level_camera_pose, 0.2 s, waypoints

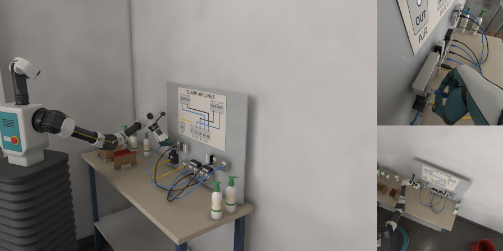R -134 628 1876, 29 87 40, 57 18 -80, 1, tips 19 34 106, 19 55 108, 7 45 63, -10 43 55, -22 42 51. Base. Camera 809, 0 26 97, 100 0 0
R466657719529587540557518420001t500500500i500500500m500500500r500500500l500500500 B500500500

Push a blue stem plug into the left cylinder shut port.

R467657719529587540557518420000t501510495i502489493
